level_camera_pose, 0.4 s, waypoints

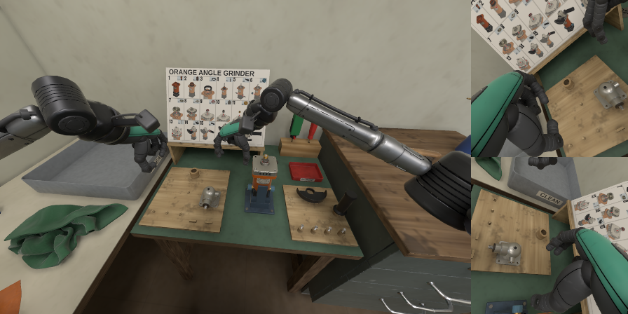R -8 307 370, 2 100 -1, -87 2 50, 74, tips 15 4 124, 23 92 125, 6 93 125, -10 40 66, -22 39 59. L -205 281 315, 0 100 0, -13 0 -99, 15, tips 17 -26 106, 17 -69 107, 6 -44 74, -10 -40 66, -21 -39 59. Base. Head 0 31. Camera 519, 0 64 77, 100 0 0
R498577342502600499413502550074t500500500i500500500m500500500r500500500l500500500 L449570329500600500487500401015t500500500i500500500m500500500r500500500l500500500 B500500500 E500500

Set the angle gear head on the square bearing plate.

R479596342500600500423500564069t500503500m501499500r499500500 L444569329500600500491500400016t500501500r500499500
